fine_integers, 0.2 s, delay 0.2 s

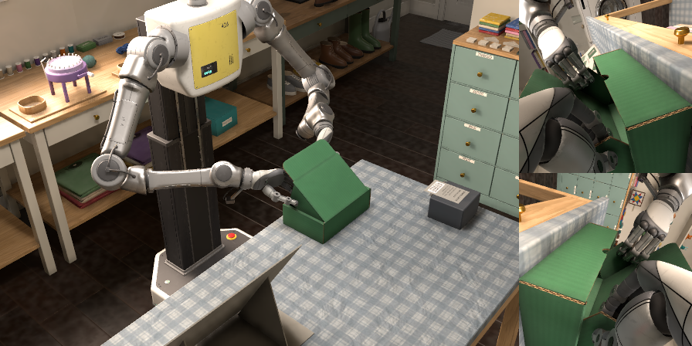R 607 -175 983, 93 6 -35, -4 100 6, 1, tips 18 43 132, 23 60 134, 6 61 134, -11 61 132. L 610 44 984, 93 -8 -35, 7 100 -6, 0, tips 18 -48 131, 24 -61 134, 7 -61 135, -11 -64 130. Base. Camera 1545 -1327 2059, -57 61 -55, 74 67 -4
60664,-17457,98293,9,19304,837,119,1755,4306,13155,2297,6036,13450,650,6055,13358,-1138,6059,13164,61036,4368,98412,298,19302,-1004,0,1838,-4777,13092,2435,-6078,13433,673,-6141,13472,-1129,-6352,12995,0,0,0

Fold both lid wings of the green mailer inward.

60665,-17435,98275,29,19324,851,1835,1548,3159,13297,2360,7113,13503,652,7101,13454,-1140,7029,13113,61044,4389,98365,258,19333,-1013,39,2238,-7278,11692,2171,-4463,12726,594,-5280,13104,-1128,-6346,13102,2,1,4
